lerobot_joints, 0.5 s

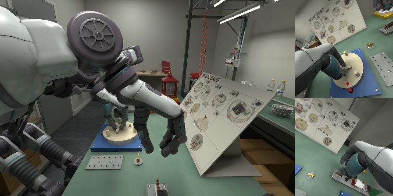R joints 152 64 -101 107 -96 67 -145, 771 -308 137, 1 0 -100, 98 19 1, 15, tips 22 40 154, 34 75 154, 9 76 154. L joints 146 16 -95 123 75 -102 126, 584 -99 52, 3 -1 -100, -93 -37 -2, 0, tips 21 -44 153, 24 -71 155, 9 -55 79. Torso joints 280. Camera 792 -577 346, -16 94 -31, 98 17 1
{"right_j1.pos": 152.3, "right_j2.pos": 63.8, "right_j3.pos": -101.1, "right_j4.pos": 107.2, "right_j5.pos": -96.1, "right_j6.pos": 66.9, "right_j7.pos": -145.1, "right_grip.pos": 13, "right_thumb_x.pos": 21.5, "right_thumb_y.pos": 40.2, "right_thumb_z.pos": 153.7, "right_index_x.pos": 33.8, "right_index_y.pos": 75.1, "right_index_z.pos": 154.2, "right_middle_x.pos": 8.8, "right_middle_y.pos": 76.0, "right_middle_z.pos": 154.4, "left_j1.pos": 146.0, "left_j2.pos": 16.2, "left_j3.pos": -95.5, "left_j4.pos": 123.2, "left_j5.pos": 75.2, "left_j6.pos": -102.2, "left_j7.pos": 126.5, "left_grip.pos": 0, "left_thumb_x.pos": 20.7, "left_thumb_y.pos": -44.3, "left_thumb_z.pos": 152.6, "left_index_x.pos": 24.3, "left_index_y.pos": -70.8, "left_index_z.pos": 154.6, "left_middle_x.pos": 8.8, "left_middle_y.pos": -55.4, "left_middle_z.pos": 78.6, "t1.pos": 280.3}

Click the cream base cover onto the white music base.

{"right_j1.pos": 152.3, "right_j2.pos": 63.8, "right_j3.pos": -101.1, "right_j4.pos": 107.1, "right_j5.pos": -96.0, "right_j6.pos": 66.9, "right_j7.pos": -145.1, "right_grip.pos": 12, "right_thumb_x.pos": 21.5, "right_thumb_y.pos": 40.5, "right_thumb_z.pos": 153.6, "right_index_x.pos": 33.8, "right_index_y.pos": 75.2, "right_index_z.pos": 154.2, "right_middle_x.pos": 8.6, "right_middle_y.pos": 75.4, "right_middle_z.pos": 154.9, "left_j1.pos": 146.0, "left_j2.pos": 16.1, "left_j3.pos": -95.6, "left_j4.pos": 123.2, "left_j5.pos": 75.2, "left_j6.pos": -102.3, "left_j7.pos": 126.3, "left_grip.pos": 6, "left_thumb_x.pos": 20.6, "left_thumb_y.pos": -37.7, "left_thumb_z.pos": 152.6, "left_index_x.pos": 23.3, "left_index_y.pos": -77.0, "left_index_z.pos": 154.8, "left_middle_x.pos": 8.8, "left_middle_y.pos": -55.5, "left_middle_z.pos": 78.6, "t1.pos": 280.2}
